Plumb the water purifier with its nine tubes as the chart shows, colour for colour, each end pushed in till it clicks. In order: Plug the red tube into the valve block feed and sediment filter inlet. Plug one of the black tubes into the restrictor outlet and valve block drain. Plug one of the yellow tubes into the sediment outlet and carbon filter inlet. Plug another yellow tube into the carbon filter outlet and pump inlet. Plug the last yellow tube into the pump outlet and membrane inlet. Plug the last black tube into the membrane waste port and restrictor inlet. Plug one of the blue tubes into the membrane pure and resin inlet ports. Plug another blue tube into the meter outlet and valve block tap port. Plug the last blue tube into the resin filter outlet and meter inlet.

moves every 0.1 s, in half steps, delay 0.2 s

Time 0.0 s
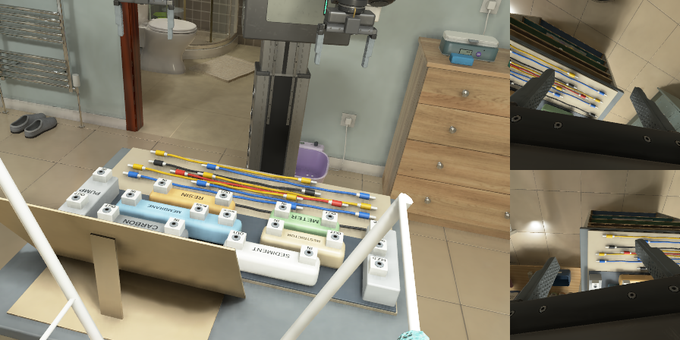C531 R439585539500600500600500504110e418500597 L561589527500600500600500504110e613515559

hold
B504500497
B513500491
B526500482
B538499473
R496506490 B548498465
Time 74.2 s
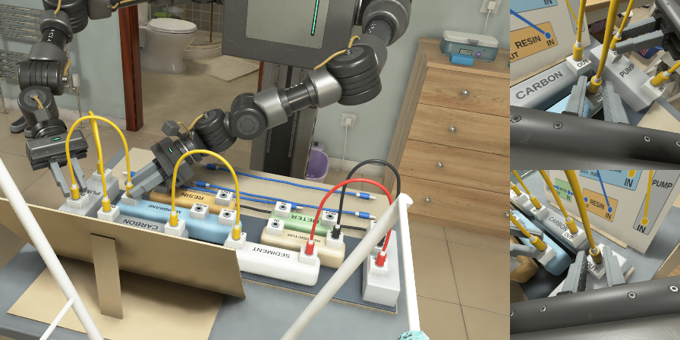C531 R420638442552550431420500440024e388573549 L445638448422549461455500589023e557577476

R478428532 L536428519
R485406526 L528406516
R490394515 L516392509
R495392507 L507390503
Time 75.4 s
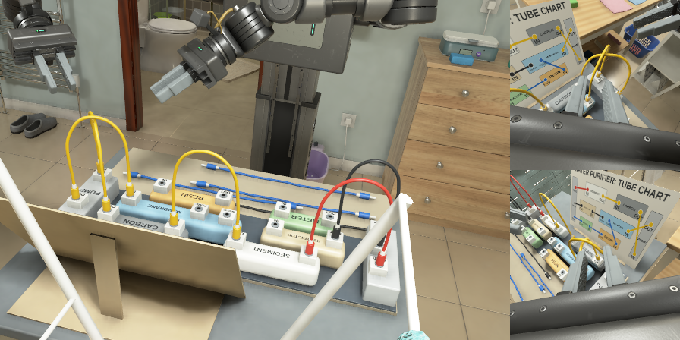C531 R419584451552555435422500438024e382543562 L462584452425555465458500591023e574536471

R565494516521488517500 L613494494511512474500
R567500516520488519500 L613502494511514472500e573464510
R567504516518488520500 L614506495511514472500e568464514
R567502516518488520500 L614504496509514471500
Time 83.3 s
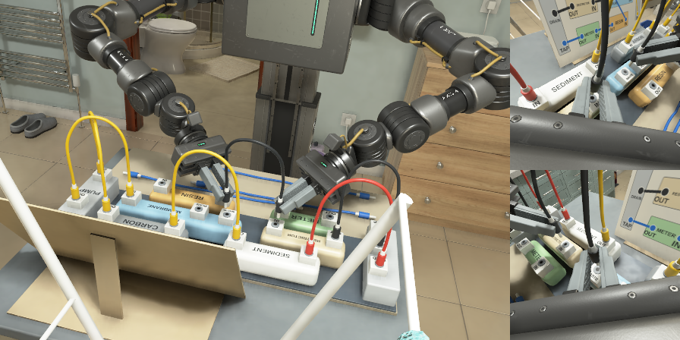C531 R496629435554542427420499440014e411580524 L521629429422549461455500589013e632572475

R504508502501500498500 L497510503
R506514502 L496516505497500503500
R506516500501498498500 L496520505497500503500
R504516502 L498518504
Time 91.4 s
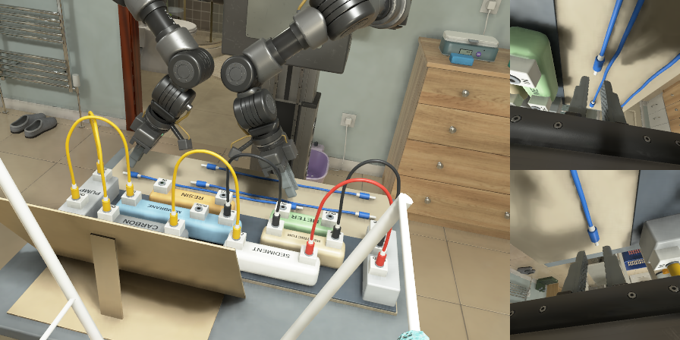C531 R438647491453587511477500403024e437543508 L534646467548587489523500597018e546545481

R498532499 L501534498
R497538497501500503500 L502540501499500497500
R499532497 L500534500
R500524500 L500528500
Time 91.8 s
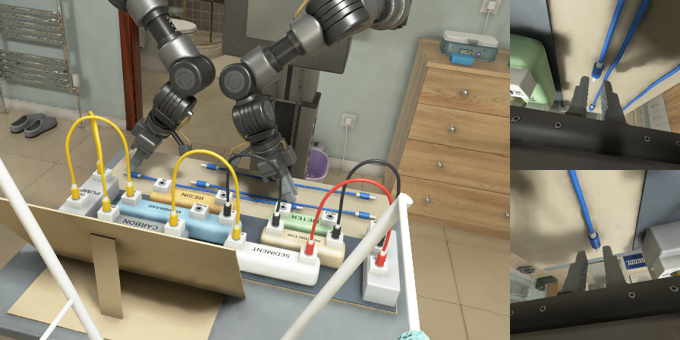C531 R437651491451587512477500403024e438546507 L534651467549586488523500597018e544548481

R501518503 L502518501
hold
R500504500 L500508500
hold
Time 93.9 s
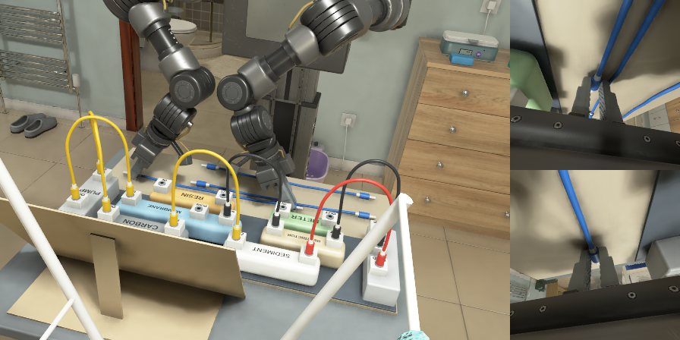C531 R437656490451586511477500403013e439551506 L534656467550586488523500597013e543553482

R519458497489514468500 L482456508506484533500
R519454497488516465500 L482452508505484535500
R519454497488516465500 L483454506505484536500
R517456494488516465500 L481456503505484536500
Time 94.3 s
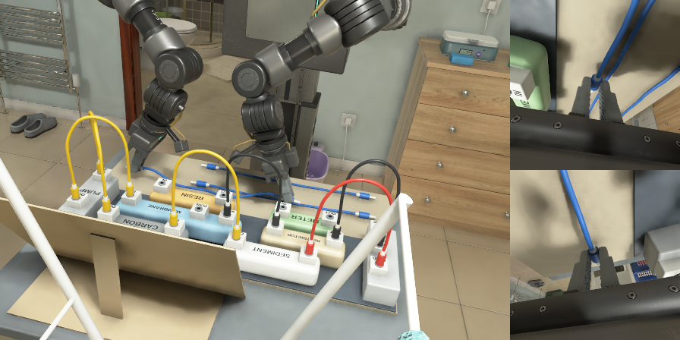C531 R440650489467594510469500405013e428544511 L532650468535594494515500599013e555545476

R517456494486516466500 L482456501503484536500
R516454493485516468500 L478454502501486535500
R516454493485516468500e437484559 L471454501501486535500
R515456489483516467500 L462456498501484535500
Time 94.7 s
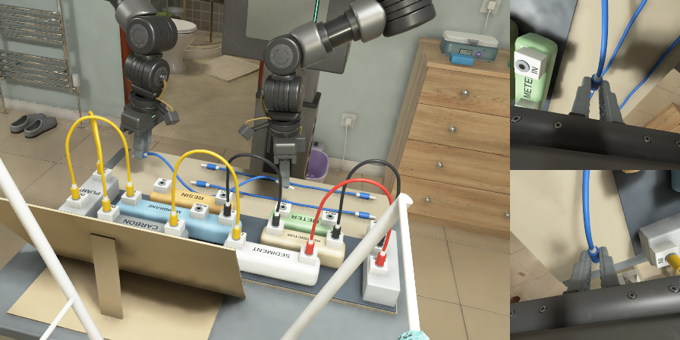C531 R444640488492600503458500409013e412538522 L528640469509600499503500600013e574538471

R515456484482514469500 L453456494498484536500
R513458479482514469500 L442456489496484535500
R512458475480516470500 L432458487496486535500
R511458472480516470500 L421460483495486535500
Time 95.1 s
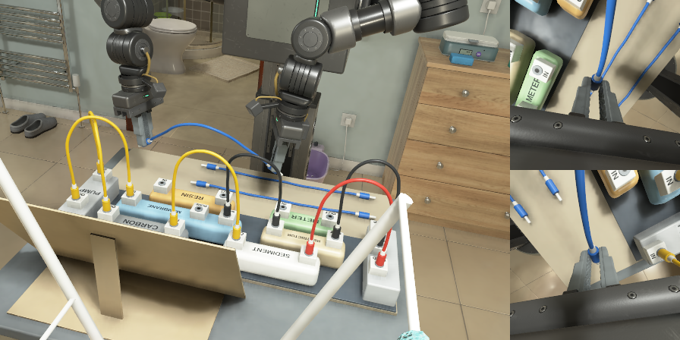C531 R447630486515598491448500415013e400536535 L520630468483599499491500600013e588536469

R510460470480514470500 L414460478495484535500e501508498
R509462463477516471500 L412462471492484536500
R508466460476516473500 L418464462490484535500
R507470457476516473500 L428472449490484535500
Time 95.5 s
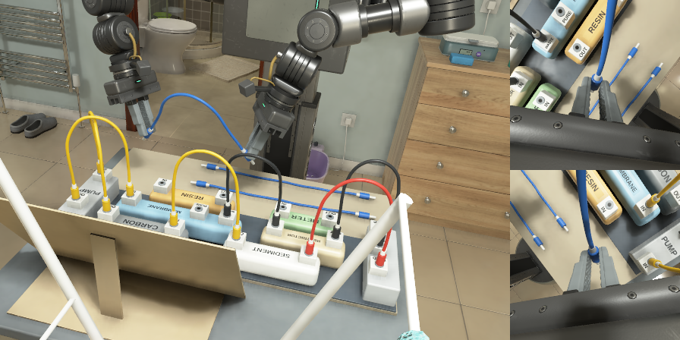C531 R450621480534590474439500421013e391540546 L504621465460591492480500598013e590538469

R508478454476516473500 L438478436490486535500
R510496450474516474500 L456498422488486534500
R514518450473516476500 L472518415486484535500
R524544456473516476500e496572500 L485544431486484535500
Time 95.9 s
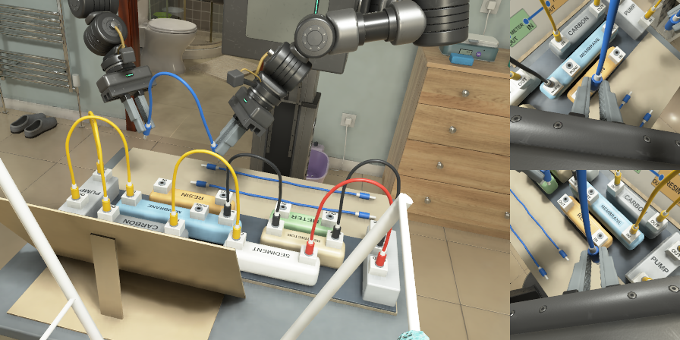C531 R451615471546576455430501429013e385546553 L488615454440578481469500595013e590544468

R534562464472514478500e502584494 L492562456486486533500e530600499
R534560475477512482500e507584492 L499564476488488525500
R526546485482510486500e509568495 L500550489490490520500
R515528495e506536496 L501530498
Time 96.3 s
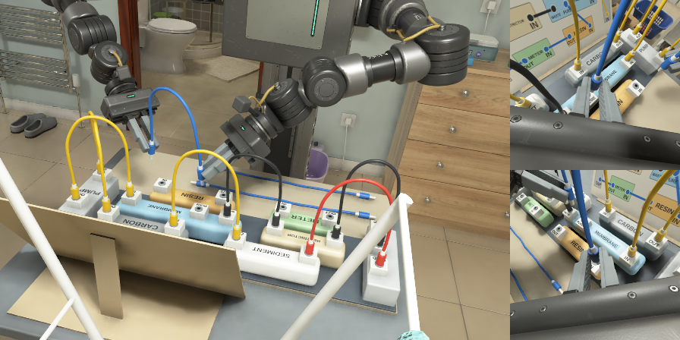C531 R456623461552558437422501437013e384561553 L483622440426559467459499591013e595562467

L502510501497498503500
hold
hold
hold
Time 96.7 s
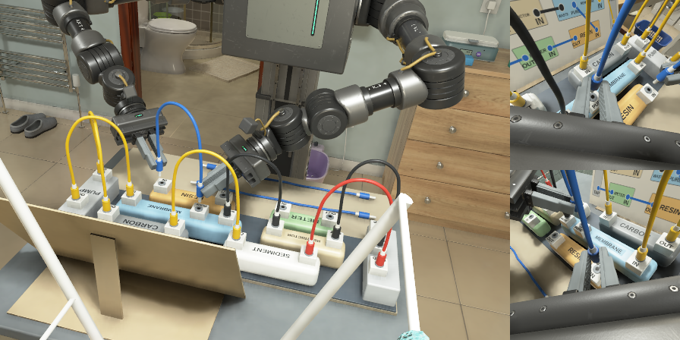C531 R459629459552549430420501441013e385570552 L483629438423550461455500589013e597571467

hold
hold
R501500503
hold
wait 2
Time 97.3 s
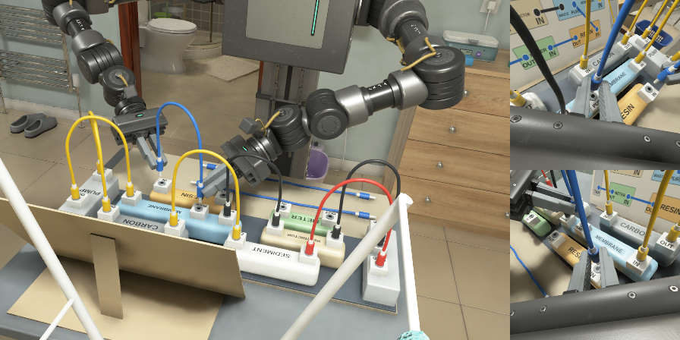C531 R460629459552549430420501440013e385570552 L483629439423550461455500589013e597572467

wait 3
R504506502498500499500 L498506504
R506512502 L496514505
R504516502 L496518505
R504518502 L498518504
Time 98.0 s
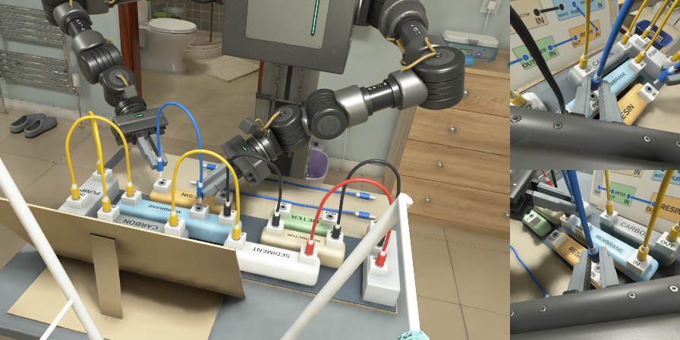C531 R460630460552549430420500440013e385570552 L483630439423550461455500589013e597572468

R504514502497498501500 L499514502
R502510501 L499510502
R500508500500500500500 L499508502
R500508500 L501508503
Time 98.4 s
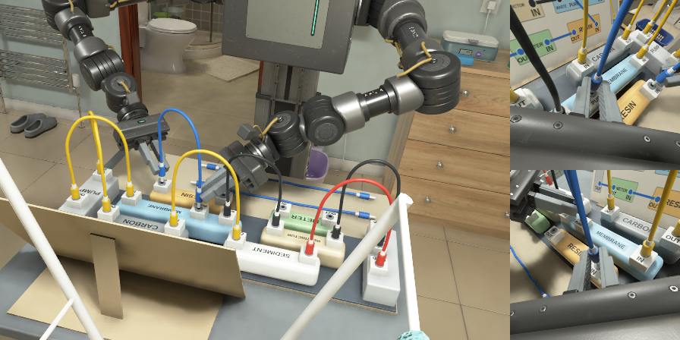C531 R461633460552548430420500440013e386573552 L482633439423550461455500589013e596575468

R500506500 L500508500
R500506500 L500508500503502499500
hold
hold
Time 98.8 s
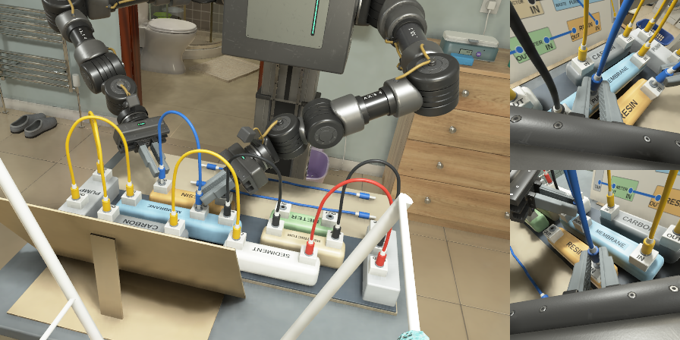C531 R460634460552548430420500440013e386574552 L482635440423550461455500589013e596576468

R503506499 L500514500
R503510499 L500524500
R503514499502500501500 L500530500502500496500
R501516498 L499528502
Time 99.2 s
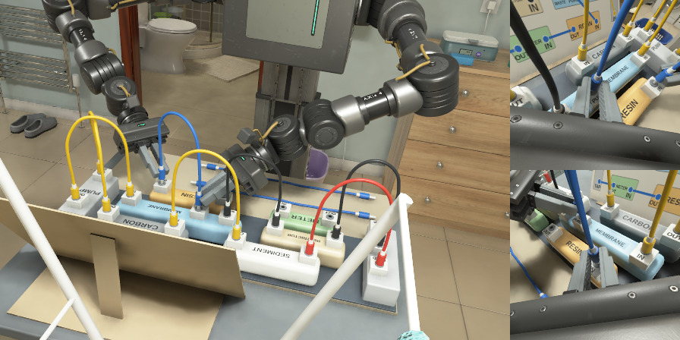C531 R460635460552548430420499440013e386574552 L482635440423550461455500589013e596576468

R501520498 L500532500
R501520498 L500534500505500493500
R503524499504500502500 L498528499
R503526499
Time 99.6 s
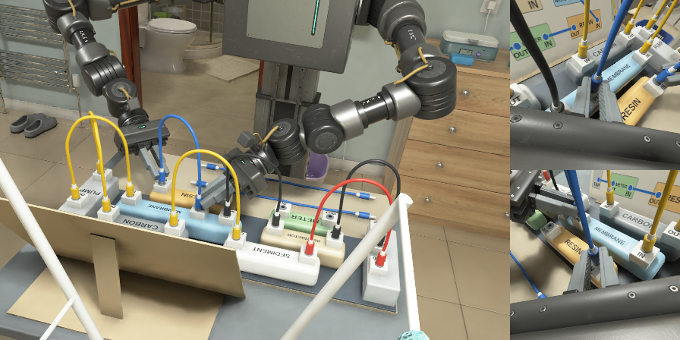C531 R460636460552548429420499440013e387575551 L482638440423549461455500589013e595579469

R501530498507498503500
R501532498 L500522500
R501530498 L500518500504502495500
L500512500503502497500
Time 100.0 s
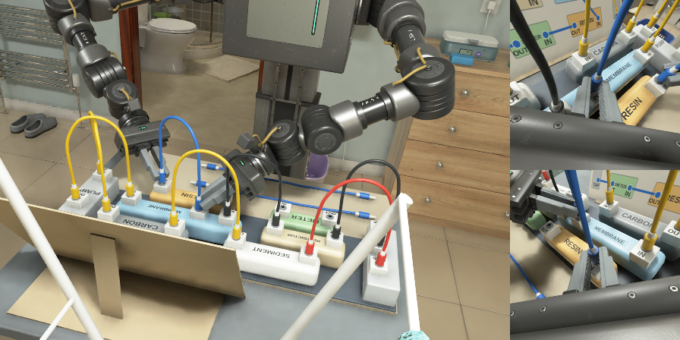C531 R460637460552548429420498441013e387576551 L482638440423550460454500589013e595579469

L500508500
R501522498 L499504502
R501516498504500502500
R500510500
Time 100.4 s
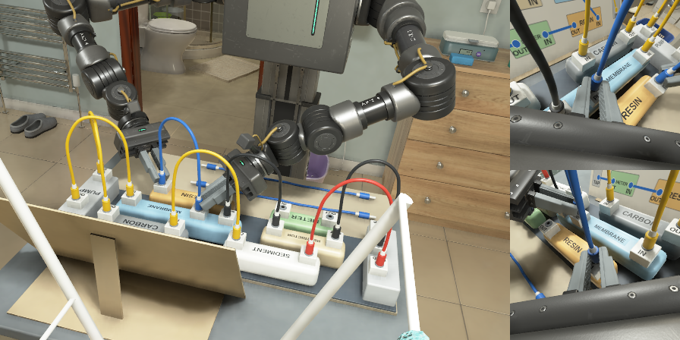C531 R460638460552548429420499440013e387576551 L482638440423550461455500589013e595579469

R500506500
R500504500502500501500
hold
hold
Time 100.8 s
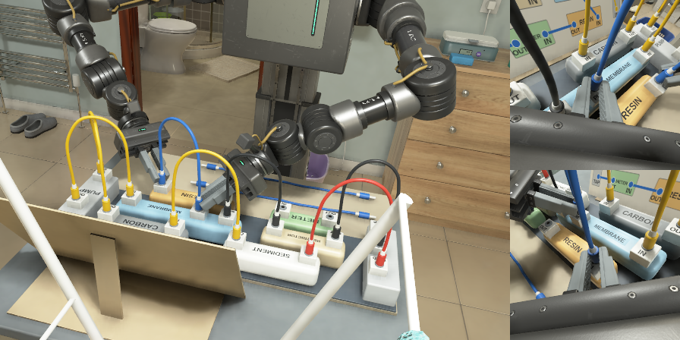C531 R460638460552549430420499440013e387576551 L482638440423551461455500589013e595578469

R500500500 L500500500500500500500
R500498500501500498510 L500498500500500500510
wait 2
R500498500
hold
